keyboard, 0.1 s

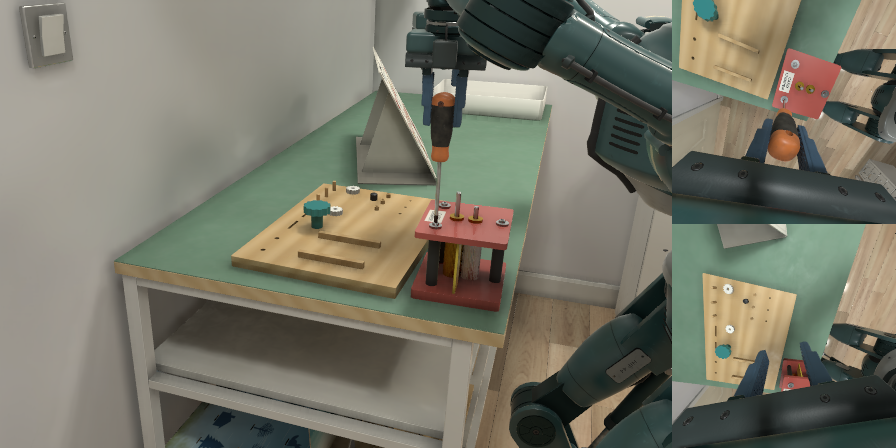R 201 219 1236, 1 100 0, 100 -1 6, 44. L 159 221 935, 1 100 0, 97 -1 -24, 32. Base. Camera 1310, 1 39 92, 100 -1 0

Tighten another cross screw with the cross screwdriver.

L> x32
